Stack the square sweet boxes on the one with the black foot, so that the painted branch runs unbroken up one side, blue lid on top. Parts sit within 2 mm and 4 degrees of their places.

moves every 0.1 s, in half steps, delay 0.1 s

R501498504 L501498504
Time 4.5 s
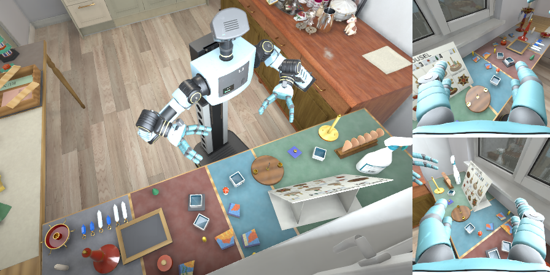C557 R482694369588540475474496403112t519434631i519566631m481566631r481434631e416738417 L560707411465542416409505541112t519566631i519434631m481434631r481566631e616741493

R503498504
R509496506505500495500
R522492508515500485500
R537486511527500474500
R554478513543498462500
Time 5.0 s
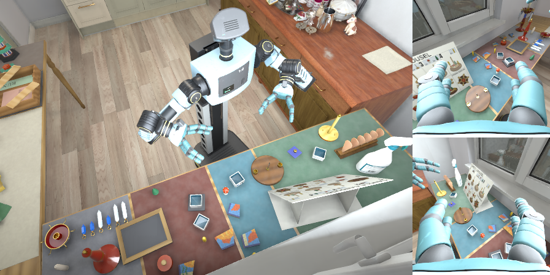C557 R485693370590537477474502403112t519434631i519566631m481566631r481434631e416738417 L560707412465542417409505541112t519566631i519434631m481434631r481566631e616740493

R567472519560496453500
R576464521578494443500e505514503
R578456523596492433500
R578448521620486426500
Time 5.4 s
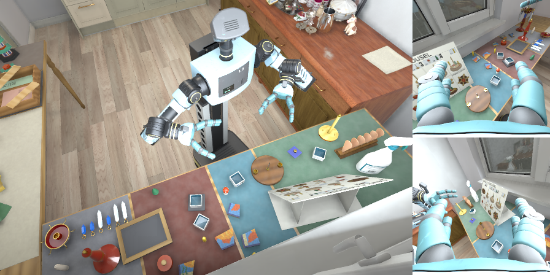C557 R496688372598518488482541411112t519434631i519566631m481566631r481434631e417740416 L560707411465543417409505541112t519566631i519434631m481434631r481566631e616740493

R574444513641480420500
R565444499661472418500
R555450478679464416500
R544466454696456413500
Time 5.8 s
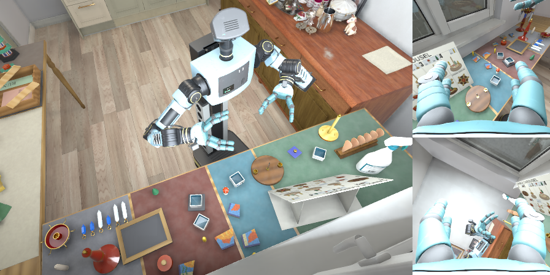C557 R508679374598478498520593469112t519434631i519566631m481566631r481434631e419744417 L560707412465543416409505541112t519566631i519434631m481434631r481566631e616740493

R536494427710448410500
R532534406722442407500
R535584391729440404500
R541638390735444401500e523538512
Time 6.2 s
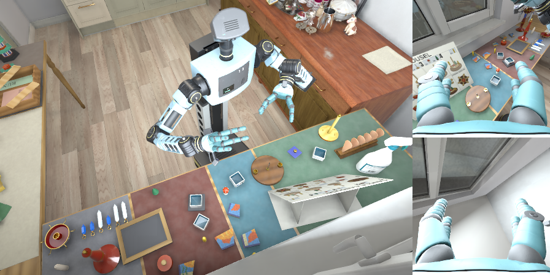C557 R514677361580445475552541575112t519434631i519566631m481566631r481434631e422749418 L560707412465543416409505541112t519566631i519434631m481434631r481566631e616740493

R549692402735454401500e523538514
R555738431733468401500e523534512
R555770470729484404500e523530512
R548780506720504410500e526528507
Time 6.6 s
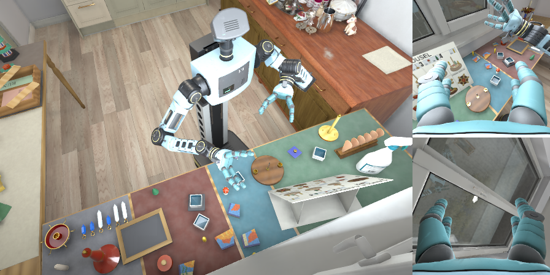C557 R521708344565470430516415551112t519434631i519566631m481566631r481434631e426755420 L560707412465543417409505541112t519566631i519434631m481434631r481566631e616740493

R531758522703528417500e538526496
R508710517681552426500e554524483
R492660510659566439500e567520470 L500500502
R489618515637572451500e574516464
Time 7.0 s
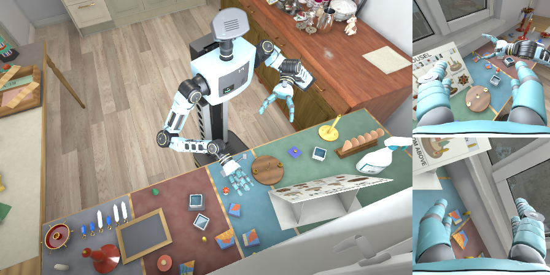C557 R525750345552531421468421447112t519434631i519566631m481566631r481434631e431761421 L560707412465542416409505541112t519566631i519434631m481434631r481566631e616740493

R491590526619570461500e576512462
R498568539601566473500e572506465
R500548547586558482500e565502468
R502532549569548490500e557498472
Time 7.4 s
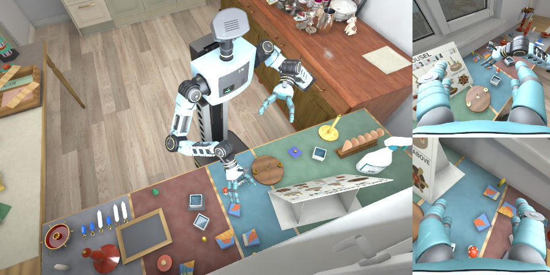C557 R524766349536570438430476432112t519434631i519566631m481566631r481434631e443763416 L560707411465543416409505541112t519566631i519434631m481434631r481566631e616740493

R501522545554538495500e547498478
R501514535540528498500e535496483
R501506524527518501500
hold
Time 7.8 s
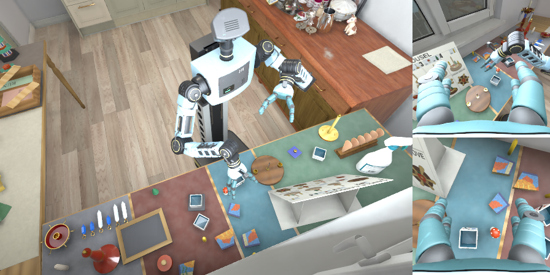C557 R524771356527585456416498445112t519434631i519566631m481566631r481434631e450763412 L560707412465542416409505541112t519566631i519434631m481434631r481566631e616740493

hold
hold
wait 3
R499498504
hold
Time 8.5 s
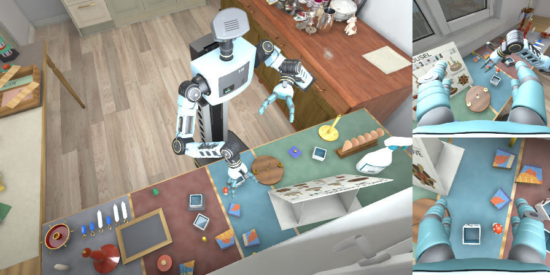C557 R524771357526587458415500447112t519434631i519566631m481566631r481434631e452763411 L560707412465542417409505541112t519566631i519434631m481434631r481566631e616740493

hold
hold
R487502495498508498500t500504500i500495500m500495500r500505500
R470506486495518497500t500512500i500488500m500488500r500512500
R452512473493528495500t500512500r500512500
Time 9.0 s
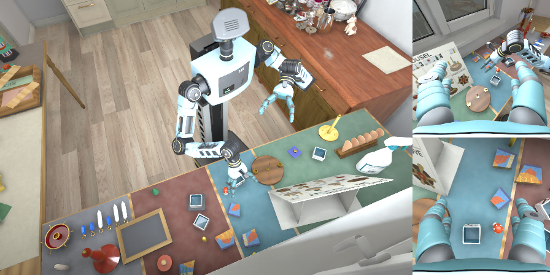C557 R523771357525587458415500448112t519435631i519565631m481565631r481435631e452763411 L560707412465542416409505541112t519566631i519434631m481434631r481566631e616740493

R437516462491538496500t500511500i500489500m500489500r500511500
R430518457489542496500t500511500i500489500m500489500r500511500
R425520454489546496500t500504501i500495501m500494501r500505501
R426520456489546498500t500515500i500477500m500477500r500523500
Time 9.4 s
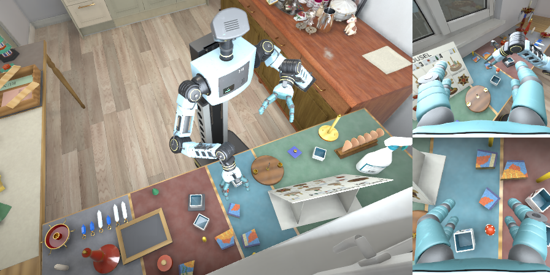C557 R514773351519585450406500465086t519450631i519552631m481552631r481449631e447764415 L560707412465542417409505541112t519566631i519434631m481434631r481566631e616740493

R426520456487546499500t500502499i500497499m500497499r500503499e479502515
R426520456487546499500t500501499m500500499e482502512
R426520456488548500500e486502509
R426520456488548500500
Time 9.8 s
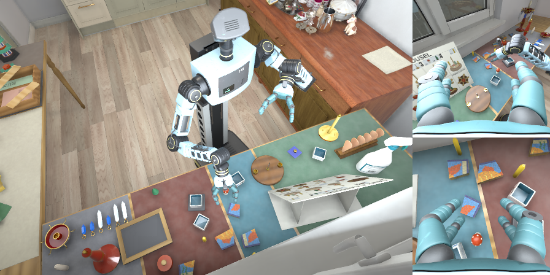C557 R502777343506581442401501490069t519456631i519542632m481542632r481458631e443765418 L560707412465542417409505541112t519566631i519434631m481434631r481566631e616740493

R428520456486546503500i500501500r500499500
R428520456486546503500
R428520458486546503500
R428520458489546504500
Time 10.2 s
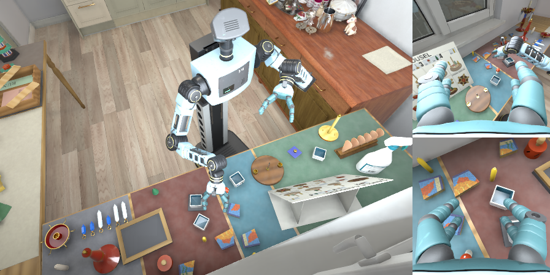C557 R489780335490577437401500516074t519455631i519545631m481545631r481455631e443765419 L560707411465542417409505541112t519566631i519434631m481434631r481566631e616740493

R433520461489544504500e512496489
R442516465491538504500
R456512472493530504500
R472506485495518503500
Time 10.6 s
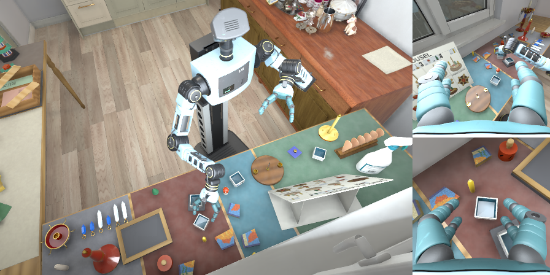C557 R477784328473573437408500540074t519455631i519545631m481545631r481455631e444765418 L560707411465542416409505541112t519566631i519434631m481434631r481566631e616740493

R487502495
hold
hold
hold
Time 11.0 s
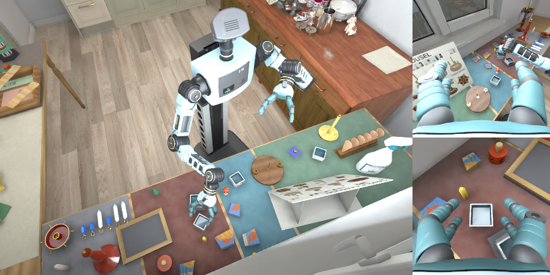C557 R474785326467571438412500547074t519455631i519545631m481545631r481455631e445765417 L560707411465542417409505541112t519566631i519434631m481434631r481566631e616740493

R497512496500502500500
R494528489
R493544485
R492550483
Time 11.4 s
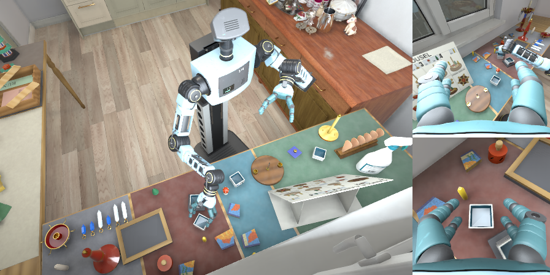C557 R473788324466571438412500548074t519455631i519545631m481545631r481455631e445765417 L560707412465542417409505541112t519566631i519434631m481434631r481566631e616740493

R493548487
R494540491
R497530496
R498520500
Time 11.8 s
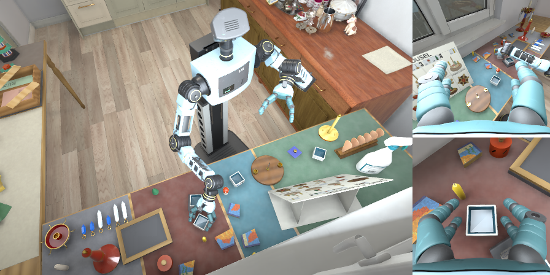C557 R472795322466571438412500548074t519455631i519545631m481545631r481455631e447766418 L560707411465542417409505541112t519566631i519434631m481434631r481566631e616740493

hold
hold
hold
hold
Rt500506500i500494500m500494500r500506500
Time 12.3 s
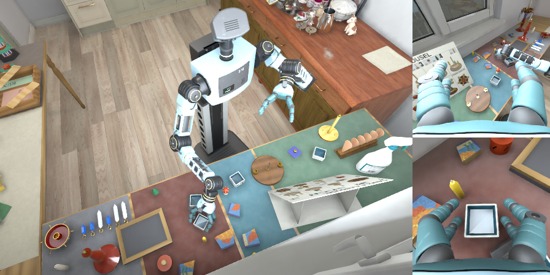C557 R472797322466571438412500548074t519455631i519545631m481545631r481455631e447767419 L560707411465542417409505541112t519566631i519434631m481434631r481566631e616740493

Rt500512500i500488500m500488500r500512500
Rt500512500i500488500r500512500
Rt500512500i500488500m500488500r500512500
Rt500502500i500496500m500496500r500504500
Rt500506499i500489498m500487498r500513498
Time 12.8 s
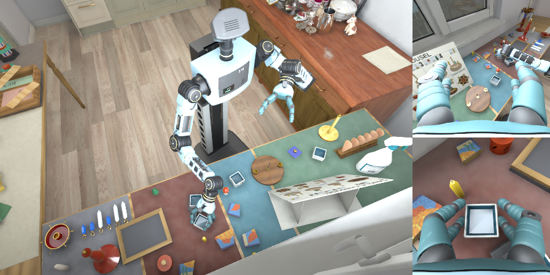C557 R472797322466571438412500548050t519467631i519534631m481536631r481464631e447767419 L560707411465542417409505541112t519566631i519434631m481434631r481566631e616740493

Rt500511497i500480495m500476495r500524495
Rt500516495i500474492m500469491r500531491
Rt500512496i500481493
Rt500493503i500512504m500493500r500507500
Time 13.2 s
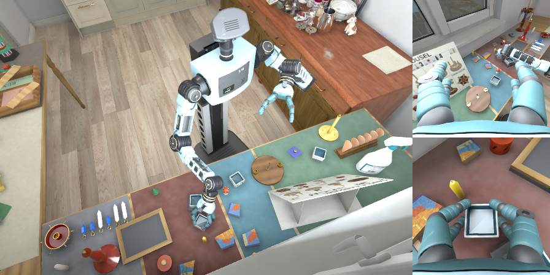C557 R472798322466571438412500548022t519479629i519517628m481535631r481466631e447767419 L560707411465542417409505541112t519566631i519434631m481434631r481566631e616740493

R500496502t500489504m500492500r500508500
R501484504498498500500i500518506m500490500r500509500e494494493
R503470505498494500500m500488499r500511499
R511454512500484500500m500487498r500513499
